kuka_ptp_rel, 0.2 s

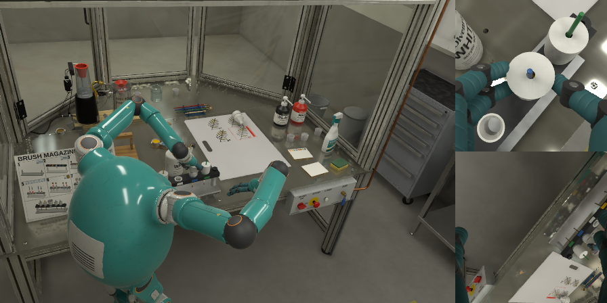R joints 73 132 -58 121 143 -83 -90, 243 -380 344, 5 41 -91, -20 90 39, 126, tips 0 -75 146, 12 74 147, -12 74 147. L joints 104 37 -94 118 -123 85 27, 459 36 170, 60 11 -79, 16 -99 -1, 36, tips 0 27 145, 12 -27 146, -12 -26 146. Torso joints 487. Base. Camera -732 -820 1334, 71 40 -58, 56 -82 11

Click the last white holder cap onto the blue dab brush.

R: PTP_REL {A1 -0.02, A2 -0.07, A3 0.00, A4 -0.06, A5 -0.03, A6 -0.01, A7 0.00}
L: PTP_REL {A1 -1.18, A2 -0.83, A3 -0.86, A4 -0.41, A5 -1.56, A6 -0.24, A7 0.76}
L: GRIP(21.6)
